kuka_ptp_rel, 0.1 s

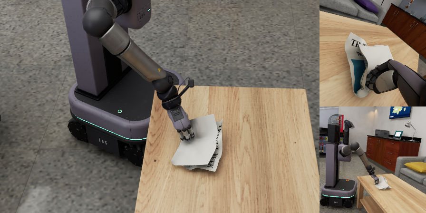R joints 136 50 3 117 -143 -34 143, 478 -293 446, 15 26 -95, 72 -69 -8, 7, tips 13 29 104, 18 49 105, 4 49 105, -10 43 102. Torso joints 366. Camera 1108 -1379 1699, -42 61 -67, 85 53 -5

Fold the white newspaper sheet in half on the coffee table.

PTP_REL {A1 -0.31, A2 0.09, A3 0.41, A4 0.23, A5 -0.56, A6 -1.05, A7 0.20}
GRIP(7.0)
SET_index({index_x 0.0, index_y -1.0, index_z -0.1})
SET_middle({middle_x 0.0, middle_y -1.3, middle_z 0.8})
SET_ring({ring_x 0.1, ring_y -1.1, ring_z 0.2})
